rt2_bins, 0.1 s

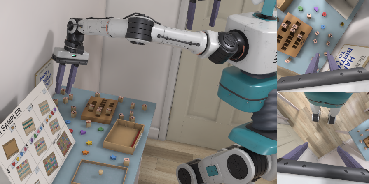R 372 20 294, 0 0 -100, 0 100 0, 128. L 436 648 67, -2 21 -98, 7 98 20, 34. Base. Camera -838 1317 817, 69 -57 -45, -58 -80 12

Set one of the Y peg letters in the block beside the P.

0 128 128 128 128 128 128 0 132 131 126 130 126 136 188 128 128 128
